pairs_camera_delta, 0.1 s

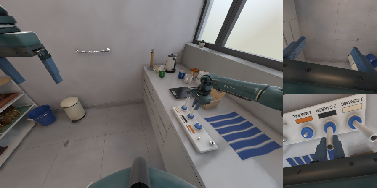R 360 87 631, 0 78 62, -20 -61 77, 16. L -321 -48 293, 0 79 62, -100 1 -1, 110. Base. Camera 605, 0 -79 -62

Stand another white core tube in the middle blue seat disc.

R: position x=+1 y=+3 z=+2 grip=-8 | L: position x=+0 y=+0 z=+0
